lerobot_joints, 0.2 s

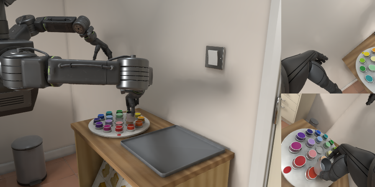R joints 88 37 -103 92 106 -43 -30, 527 -59 93, -1 -1 -100, 24 97 -1, 22, tips 12 15 105, 12 62 105, 5 38 52, -9 35 47, -18 35 43. L joints 129 54 -116 111 82 -67 59, 535 216 304, 0 0 -100, -100 0 0, 81, tips 13 10 103, 18 -89 104, 3 -90 105, -11 -90 102, -24 -88 86. Torso joints 740. Base. Camera -52 -960 481, 55 79 -27, 82 -58 -1
{"right_j1.pos": 87.8, "right_j2.pos": 37.1, "right_j3.pos": -102.8, "right_j4.pos": 92.4, "right_j5.pos": 105.7, "right_j6.pos": -42.6, "right_j7.pos": -30.2, "right_grip.pos": 28, "right_thumb_x.pos": 12.3, "right_thumb_y.pos": 15.0, "right_thumb_z.pos": 104.6, "right_index_x.pos": 12.3, "right_index_y.pos": 61.6, "right_index_z.pos": 105.2, "right_middle_x.pos": 5.3, "right_middle_y.pos": 38.4, "right_middle_z.pos": 52.4, "right_ring_x.pos": -8.8, "right_ring_y.pos": 34.9, "right_ring_z.pos": 46.9, "right_little_x.pos": -18.3, "right_little_y.pos": 35.0, "right_little_z.pos": 42.6, "left_j1.pos": 129.0, "left_j2.pos": 53.7, "left_j3.pos": -115.8, "left_j4.pos": 111.4, "left_j5.pos": 81.8, "left_j6.pos": -67.1, "left_j7.pos": 59.1, "left_grip.pos": 100, "left_thumb_x.pos": 12.6, "left_thumb_y.pos": 10.3, "left_thumb_z.pos": 103.3, "left_index_x.pos": 17.7, "left_index_y.pos": -89.0, "left_index_z.pos": 104.3, "left_middle_x.pos": 3.3, "left_middle_y.pos": -89.5, "left_middle_z.pos": 105.2, "left_ring_x.pos": -10.5, "left_ring_y.pos": -90.1, "left_ring_z.pos": 102.1, "left_little_x.pos": -23.6, "left_little_y.pos": -87.9, "left_little_z.pos": 85.7, "t1.pos": 740.1, "forward.pos": 0.0, "left.pos": 0.0, "turn_left.pos": 0.0}

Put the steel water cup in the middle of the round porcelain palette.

{"right_j1.pos": 87.7, "right_j2.pos": 26.8, "right_j3.pos": -103.4, "right_j4.pos": 88.1, "right_j5.pos": 104.7, "right_j6.pos": -41.2, "right_j7.pos": -26.7, "right_grip.pos": 9, "right_thumb_x.pos": 13.1, "right_thumb_y.pos": 28.1, "right_thumb_z.pos": 102.5, "right_index_x.pos": 13.7, "right_index_y.pos": 50.3, "right_index_z.pos": 103.1, "right_middle_x.pos": 5.3, "right_middle_y.pos": 37.9, "right_middle_z.pos": 52.8, "right_ring_x.pos": -8.5, "right_ring_y.pos": 34.7, "right_ring_z.pos": 47.1, "right_little_x.pos": -18.0, "right_little_y.pos": 35.0, "right_little_z.pos": 42.5, "left_j1.pos": 129.2, "left_j2.pos": 53.7, "left_j3.pos": -115.7, "left_j4.pos": 111.3, "left_j5.pos": 82.1, "left_j6.pos": -67.3, "left_j7.pos": 58.9, "left_grip.pos": 100, "left_thumb_x.pos": 12.6, "left_thumb_y.pos": 10.3, "left_thumb_z.pos": 103.3, "left_index_x.pos": 17.7, "left_index_y.pos": -89.0, "left_index_z.pos": 104.3, "left_middle_x.pos": 3.3, "left_middle_y.pos": -89.5, "left_middle_z.pos": 105.2, "left_ring_x.pos": -10.5, "left_ring_y.pos": -90.1, "left_ring_z.pos": 102.1, "left_little_x.pos": -23.6, "left_little_y.pos": -87.9, "left_little_z.pos": 85.7, "t1.pos": 738.2, "forward.pos": -0.2, "left.pos": -0.2, "turn_left.pos": 0.0}
